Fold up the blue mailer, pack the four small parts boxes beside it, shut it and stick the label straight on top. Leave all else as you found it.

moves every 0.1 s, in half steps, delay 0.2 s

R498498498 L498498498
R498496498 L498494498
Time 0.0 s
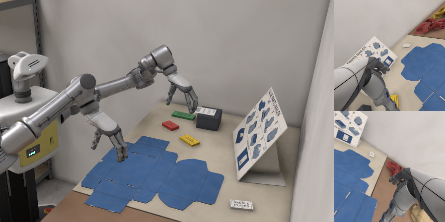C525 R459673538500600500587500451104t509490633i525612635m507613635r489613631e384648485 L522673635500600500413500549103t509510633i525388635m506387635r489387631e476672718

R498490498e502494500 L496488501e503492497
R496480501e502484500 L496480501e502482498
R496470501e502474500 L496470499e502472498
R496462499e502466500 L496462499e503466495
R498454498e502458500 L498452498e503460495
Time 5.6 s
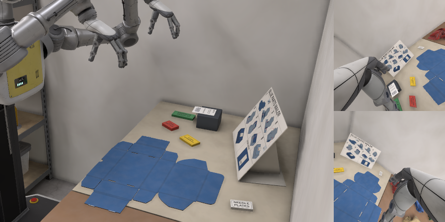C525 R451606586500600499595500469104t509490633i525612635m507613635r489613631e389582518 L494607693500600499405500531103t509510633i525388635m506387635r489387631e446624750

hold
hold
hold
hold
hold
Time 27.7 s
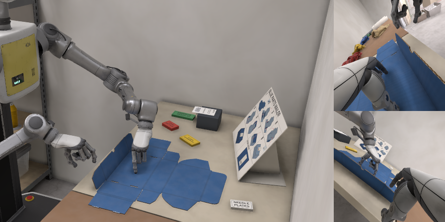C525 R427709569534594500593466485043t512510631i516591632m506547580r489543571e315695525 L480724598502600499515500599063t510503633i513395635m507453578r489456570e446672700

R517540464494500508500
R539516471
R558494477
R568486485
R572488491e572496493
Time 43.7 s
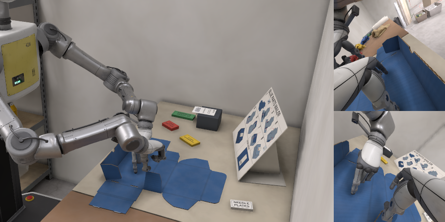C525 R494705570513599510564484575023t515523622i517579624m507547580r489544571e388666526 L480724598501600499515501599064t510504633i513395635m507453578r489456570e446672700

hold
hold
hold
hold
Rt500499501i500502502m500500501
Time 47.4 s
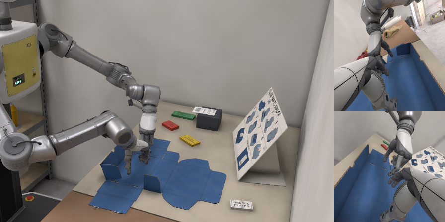C525 R480713578501600502561497579082t511502634i526602635m507600635r489544571e384670525 L485709606496600494497506600043t512490631i517408632m507453580r489456572e447669711

R496542514496498502500 L489458538492474500500i499497500
R496546508i499498500 L481460548490466498500i499501500
R498538504498500500500i499497500 L475466550490466498500i500503500
R498534500 L467476549492466498500i500503500
R498532500 L463488549496464496500
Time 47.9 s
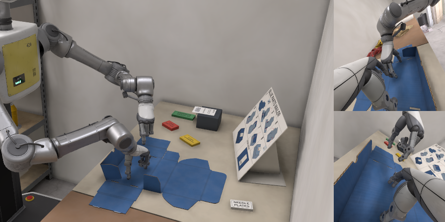C525 R479723581500600500560500580082t511502634i526601635m507600635r489544571e384674529 L482700616499599487474513596043t512490631i516407632m507453580r489456572e441672725

R496532498m500502501 L457500549498464494500
L455510547498464494500
R494532496t500501501i500500501m500503502 L455516547498464496500
Rm500504502 L453516547498464496500
Ri500500501 L453514547498466494500
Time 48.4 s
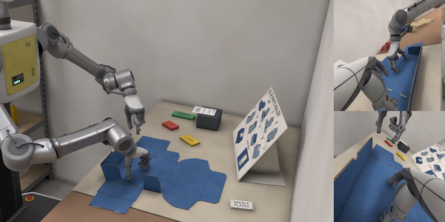C525 R480724581501600500560499580081t511501633i526600635m507598634r489544571e384674530 L471700628508598484446518582043t512490631i516408632m507453580r489456572e426684736

Rm500505502 L451514547498464494500
Rm500506502 L451514545498464494500
L451514545498464494500
Rm500507502 L455516543498466494500
Rt500502500 L459522541500464494500
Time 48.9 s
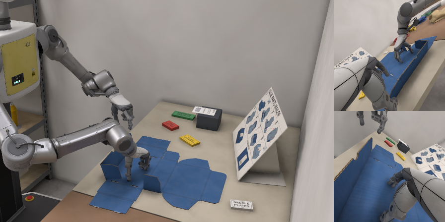C525 R480724581502600500560499580081t511501634i526600636m507598635r489544571e384675530 L457703642520597484422525557043t512490631i516408632m507453580r489456572e406697740

Rm499508502 L469534531500472496500
L480552518
Ri499500499m499509501 L494566508502496500500
Rm499509502 L500576502
L502558498
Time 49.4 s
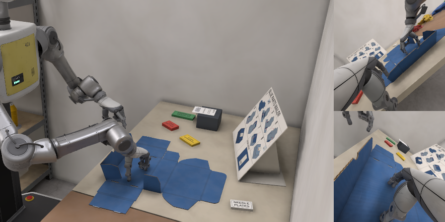C525 R480724581502600500560499580081t511502634i526600636m507598635r489544571e384675530 L452713648524596487415528544043t512490631i516408632m507453580r489456572e388705742

Rm499510502 L502528498
Ri501500501
Rm499511502
hold
Rt500502501
Rm499512502
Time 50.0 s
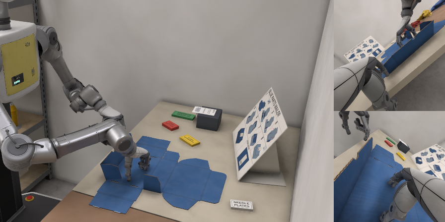C525 R480724581502600500560499580081t511502634i526600636m507598635r489544571e384675530 L452721648524596488415527544043t512490631i516408632m507453580r489456572e384706742

L504502498
Ri500499499
Rm499513501
hold
Rt500501500i500501500
R496534498m499514502 L506498498
L528492491
L550488483e550492483
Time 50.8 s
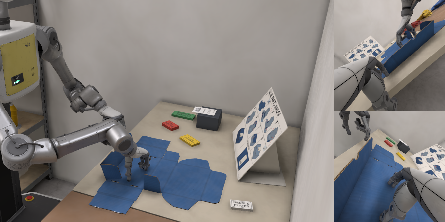C525 R480724581502600500560499580080t511503634i526600635m507599635r489544571e384675530 L453721648525596488415527544043t512490631i516408632m507453580r489456572e384706742

Rm499515501 L562486479e560490479
L562488477e554492475
L557492471e549496467
Rm499516501 L551496463e545498461
Rt500500499 L539498453e539500453
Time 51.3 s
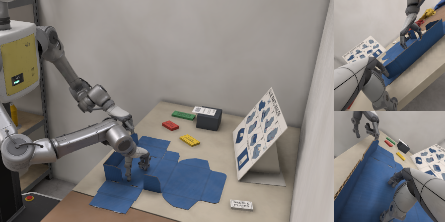C525 R480724581502600500560499580081t511502634i526600635m507598635r489544571e384675530 L466718643524596488415527544042t512490631i516410632m507453580r489456572e397704736

L525496446502500500500i500498500
Rm498517501 L507490442506500500500
R496534498t500501501 L491484440512500502500i500498501
Rt500500501m498517501 L477482442516500502500i500498501
L471486451516500502500
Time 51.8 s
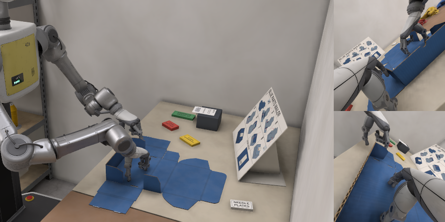C525 R480724581502600500560498580081t511502633i526600635m507599635r489544571e384675530 L472716631524597491414526545042t512490631i516409632m507453580r489456572e407704721

L479492470510500502500i501499500
Li501500500
L500502500502500500500
Rm499511500
Rm499509501 Li500501499
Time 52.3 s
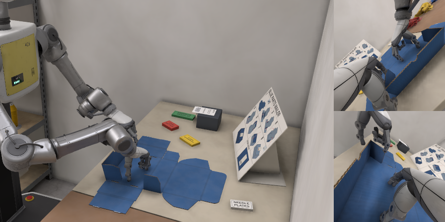C525 R480724581502600500561499580084t511502634i526600635m506605635r489544571e384675530 L467714623523597499414521547043t512490631i516407633m507453580r489456572e410705712

Rm500507501
Rm500506501 Li500502499
Rm500505501 L502502500
Rm500504501 L502504500
Rm500503501
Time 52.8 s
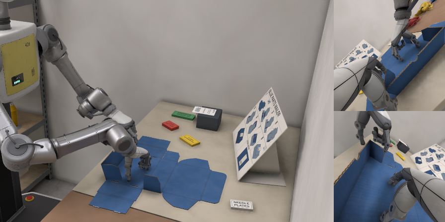C525 R480724581502600500561499579085t511502634i526600635m506606635r489544571e384675530 L467714623523597500414521547042t512490631i516409632m507453580r489456572e410705712

Rt500501501m500502502 Li500500501
Rm500501502
Rm500504501 Lt500499500i500501500
Rt500506501i500497501m500498501 L502500496t501496496i500505496
Rt501515500i499493501m500493500r500500497 L500500492502498502500t502493493i500508492
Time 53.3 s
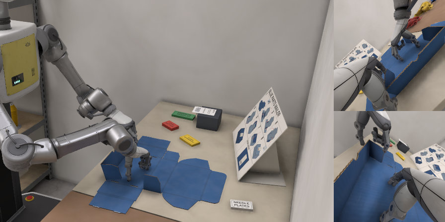C525 R480724581502600500561499579085t510501634i526600635m506605635r489544571e384675530 L467714623523597500414521547042t512490631i516409632m507453580r489456572e409705712

Rt501525499i499488501m500488500 L500500490502496502500t502491492i500509492
Rt502532498i499485500m500485500r500500497 L500500488502494502500t502490495i501509495
Rt502530498i499486500m500487500r500500497 L500498488502496502500t501494499i501510498
Rt501523499i499490500m500493500r500500497 L500498488502496502500t499505504i501511500
Rt500513500i500494501r500500497 L500500488502496502500i501511500
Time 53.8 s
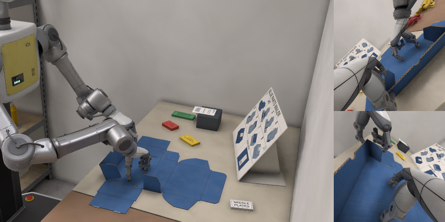C525 R480724581501600500561500580073t511507634i526597635m506594635r489544568e385674530 L467714621522598502412519544025t515479623i517422624m507453580r489456572e410705708

Rt499507501i500497501m500501501r500501497 L500500488504496502500t500496501i501504498m500500499r500500499e510496484
Rt499503501i500498501m500502501r500501497 L500500490504496502500t501480496i502512493m500500497r500500497
Rt499501500i500499500m500504500r500501497 L502500490502496502500t503468490i504519488m500500496r500500497
Rt499499500i500501500r500501499 L500500490502496502500t501481495i503513494r500500497
Rm500505501r500501501 L500498488502496500500t500488495i502512499m500500497r500500497
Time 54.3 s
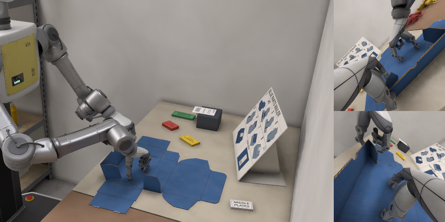C525 R480723581501600500561500580071t512508634i525596636m506594635r489545562e385674530 L466714618520598505410516541001t517465622i520442616m507453577r489456569e412704703

Rt499498500i500502500r500500503 L500498488502498500500t499496498i500503505m500500497r500500497
Rr500499504 Lt499496498m500500497r500500497
Rt499497500i500503500m500503501 Lt499495498i499503501m500500497r500499497
Rr500499503 Lt499496499m500500497r500499497
Lt499497499i500503499
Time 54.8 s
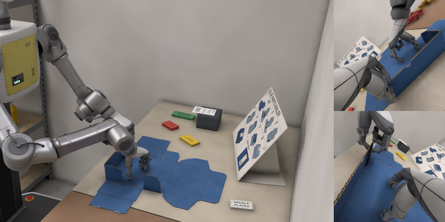C525 R480723581501600500560500580073t511507634i525596635m506596635r489544566e385674530 L466714617520598507410516540001t517466622i520443622m507453573r489456565e412704700

Rm500504501r500500502 L508486502496500508500t499498500i500501500m500500499r500501500
L518460508490498518500t500499500i500499500m500500502r500501502
Rt499496500r500500502 L528444513486500522500t500500499
L532450515486506522500t500501500i500498500
L532466515490518516500t499503500i499495500m500500502r500500502
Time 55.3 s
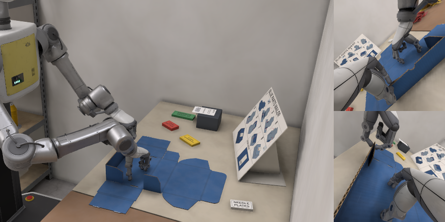C525 R480723581501600500560500580073t511507634i525596636m506596635r489544569e385674530 L469707618510600501408509539001t517466622i520443622m507453572r489456565e415702699

L532478513492528506500t499507501i499488501m500501503r500500504
L532488515494534500500t498510500i498485501m500501504r500500505
L532494515494538498500t498512500i498485501m500501504r500500504
L534496513494538496500i498490501m500499504
L534498513492538496500t499504500m500499503r500500501
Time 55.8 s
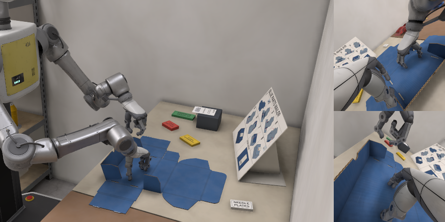C525 R480723581501600500560500580073t511507634i525596636m506596635r489544570e385674530 L477701621502600493420506560019t515476622i518427623m507454577r489457570e421697707

L536498513492538498500t500500501r500500501
L536500513492536498500t500498500i500499500
L540502511492536498500t500497500
L546508511492536498500
L564516511488534500500
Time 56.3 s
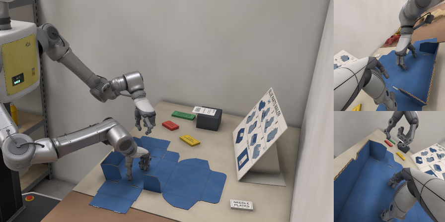C525 R480723581501600500560500580073t511507634i525596636m506596635r489544570e385674530 L486701624501599486445512583025t515479622i517421624m507453580r489457571e428690718

L588526510484532502500
L604536508482532502500
L606542506482530502500
L596546504482526502500
L580552500486522502500
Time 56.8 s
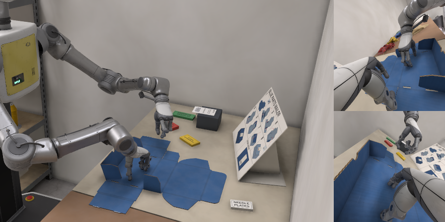C525 R480723581501600500560499580073t511507634i525596636m506596635r489544570e385674530 L508707626494596474472523593024t515477622i517421624m507453580r489457571e439679716

L550560499490516500500
L522566496
L504556498
L500528498
hold
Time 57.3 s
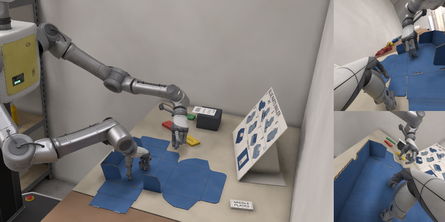C525 R480723581501600500560499580073t511507634i525596636m506596635r489544570e385674530 L519723626489594467483531594024t515477622i517421624m507453580r489457571e445673702

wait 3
L500500498
hold
hold
L500510498
L500518496
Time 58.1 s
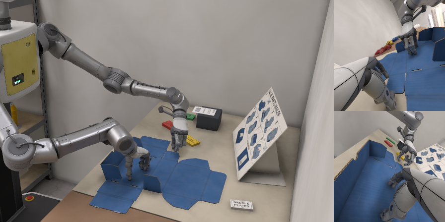C525 R480723581501600500560499580073t511507634i525596636m506596635r489544570e385674530 L519723626490594467483531594024t515477622i517421624m507453580r489457571e445673702

L498516492
L498506490
L498502490
L498500488
L496496488
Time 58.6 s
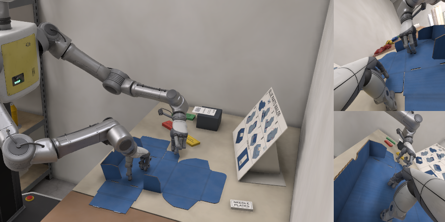C525 R480723581501600500560499580073t511507634i525596636m506595635r489544570e385674530 L519725624490594467483531594025t515478622i517421624m507453580r489457571e445673700

L496492488
L496488488498498500500
L496484488494498500500t501493499
L494480488488498498500t502491499
L494476488480498498500t502489499
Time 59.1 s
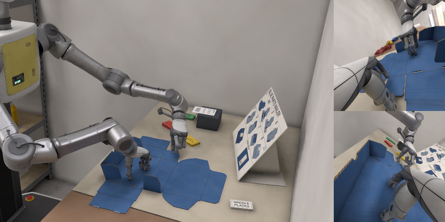C525 R480723581501600500560499580073t511506634i525595636m506595635r489544570e385674530 L518722623490593465482533593031t514485623i517421624m507453580r489457571e444674701

L492474484478496498500t502487498
L492474478480496498500t503485498
L489474472486498500500t503484498
L487480466t503483498
L487486464t503484499
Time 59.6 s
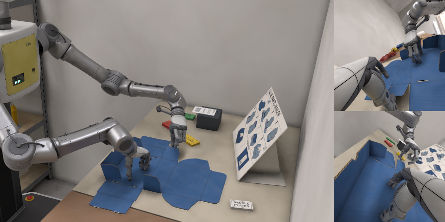C525 R480723581501600500560499580074t511505634i525595636m506595635r489544570e384674530 L518713621493588453481545587027t515481621i517421624m507453580r489457571e442677704

L487496460498500500500t502487500
L487504452502506492500
L483512444508512484500t500500503
L481514438510512482500t499507504
L483506438508508486500t498509504
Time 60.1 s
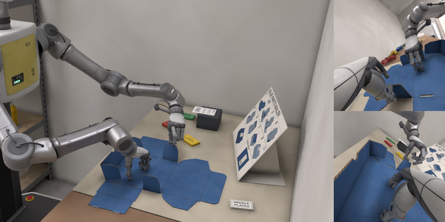C525 R480723581501600500561499580074t511506634i525595636m506596635r489544570e385674530 L515711611496589455488544589010t518464619i517421624m507453580r489457571e442677700

L485502442510506488500t498509503
L485512446512502490500t499508503
L487526450512500490500t499506501
L489536454512500490500t499504500
L493544462510500492500
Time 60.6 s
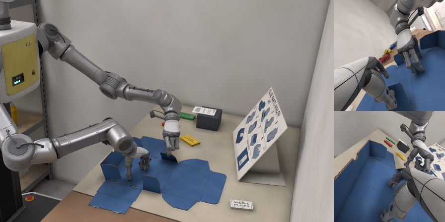C525 R480723581501600500561499579074t511506634i525595636m506596635r489544570e385674530 L511715597504593464496536593023t515477624i517421624m507453580r489457571e442677691

L493546470508500494500
L498532484t500500499
hold
L500508500t500499500
Lt500499500
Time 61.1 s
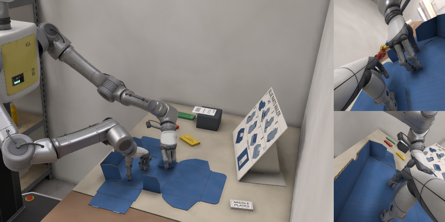C525 R480723581501600500561499579074t511505634i525595636m506596635r489544570e385674530 L510722591508595470498531595026t515479622i517421624m507453580r489457571e441677685

L500500502t500498501
L506476516500502504500
L513448538500506506500
L519436564500510510500t500499500
L522440582500512512500
L516450594500514514500
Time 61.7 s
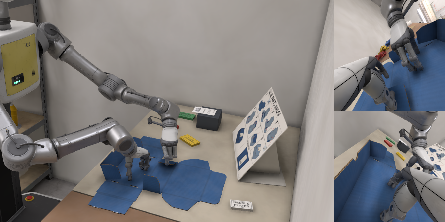C525 R480723581501600500561499579074t511506634i525595636m506596635r489544570e385674530 L511716596505595470500530595024t515477623i517421624m507453580r489457571e444674690

L502462600500516514500
L482476604500520514500t500501500
L466488605500522514500e499494572
L460502605502522512500
L460512603502520510500
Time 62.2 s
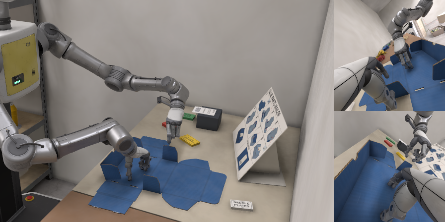C525 R480723581501600500561499579074t511506634i525595636m506596635r489544570e384674530 L510705621491595470510531595023t515477623i517421624m507453580r489457571e447670706

L460520603502518510500
L460528601502518510500
L466538587502516508500
L471548569502514506500
L483560538
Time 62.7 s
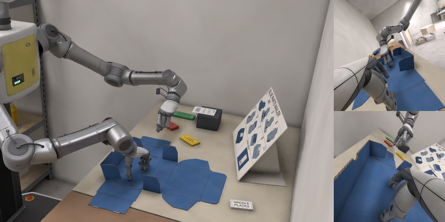C525 R480723581501600500561499579074t511505634i525595636m506596635r489544570e384675530 L499711650479594474524530592024t515478623i517421624m507453580r489457571e442672723

L492564514
L498544500
hold
hold
hold
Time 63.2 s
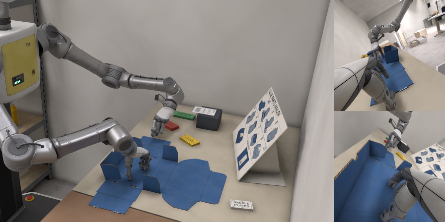C525 R480723581501600500561499579074t511505634i525595636m506596635r489544570e385675530 L496723655476594476527530591024t515478623i517421624m507453580r489457571e440675723

L502512496500502500500
L502520492
L502516488
L500506486
L498502486
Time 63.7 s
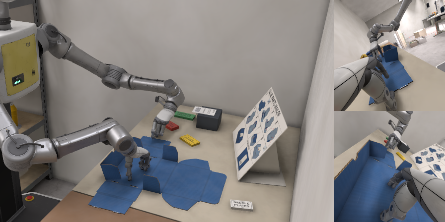C525 R480723581501600500561499579074t511505634i525595636m506596635r489544570e385675530 L496725654476594476527531591024t515478622i517421624m507453580r489457571e440676721

L496500488
L496494488t500499500
L498486488498500502500
L500474492490500504500t501495499
L500468494484498506500t501493499
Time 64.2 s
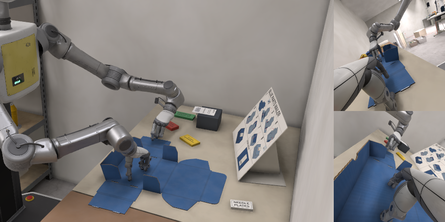C525 R480724581501600500561499579074t511505634i525595636m506595635r489544570e384675530 L496724652476594476528530591028t514482623i517421624m507453580r489457571e440676720

L500478494486498504500t502492499
L500492494t502491499
Lt502490498
Lt502489498
L500498492498500502500t502489498
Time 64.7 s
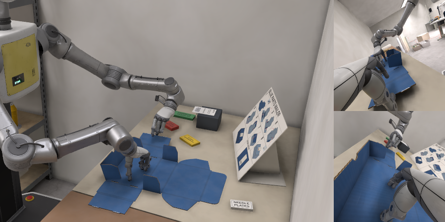C525 R480723581501600500561499579074t511505634i525595636m506595635r489544570e384675530 L496719652474591468525538589028t514482623i517421624m507453580r489457571e440676721

L500488494488498504500t502489499
L500474496478498506500t502489499
L500466494474498508500t502489499
L498460490476498510500
L496456482482498508500
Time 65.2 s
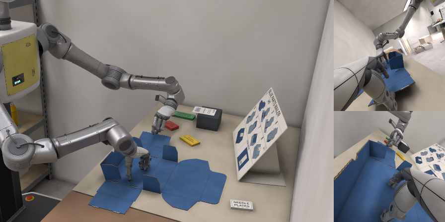C525 R480723581501600500561499579074t511505634i525595636m506595635r489544570e384675530 L496714652471586458522549584022t515476621i517421624m507453580r489457571e439676722

L494452476488498504500e500498506
L491452472494498502500t499504501
L491452470t499507502
L489456462t499507501
L487460456502502500500
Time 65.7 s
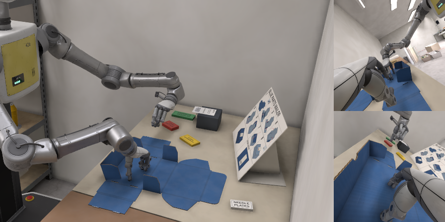C525 R480723581501600500561499579074t511505634i525595636m506596635r489544570e384675530 L494703646469581450519557580018t516471621i517421624m507453580r489457571e439676723

L485468450506502498500t500502500
L483474448508502498500
L483484446508500498500
L483492444508500498500
L485502448506500496500
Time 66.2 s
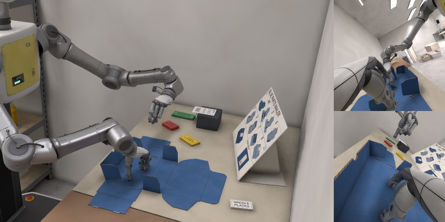C525 R480723581501600500561499579074t511505634i525595636m506596635r489544570e385675530 L490694635469583454521553582023t515477622i517421624m507453580r489457571e440675720

L487508458506502498500
L494506474
hold
hold
L500502500
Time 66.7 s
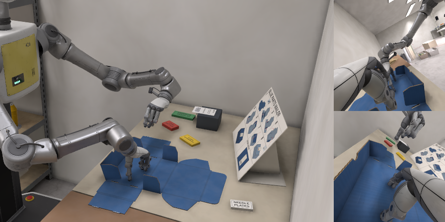C525 R480723581501600500561499579074t511505634i525595636m506596635r489544570e385675530 L487695625470586458522549584023t515477622i517421624m507453580r489457571e441676715

hold
hold
L513500538506500498500
L525500576514502494500
L532498595518504494500
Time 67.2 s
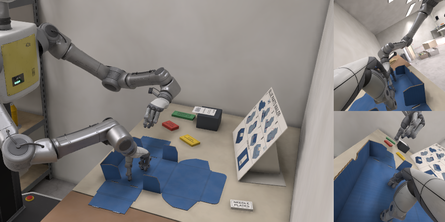C525 R480723581501600500561499579074t511505634i525595636m506596635r489544570e385675530 L489695630471587460523546586023t515477622i517421624m507453580r489457571e441675717

L530498593518504494500
L530500589518502494500e511462540
L528506581518502494500
L519528554512502498500
L508550522506502500500
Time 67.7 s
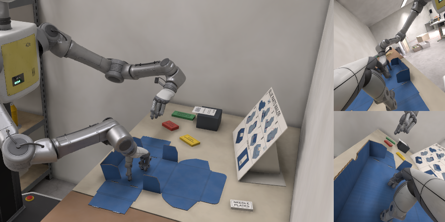C525 R480723581501600500561499579074t511505634i525595636m506596635r489544570e384674530 L496695652476593473527533591023t515477622i517421624m507453580r489457571e443667728

L502564500
L500566496
L498568496
L498566496
L500562496
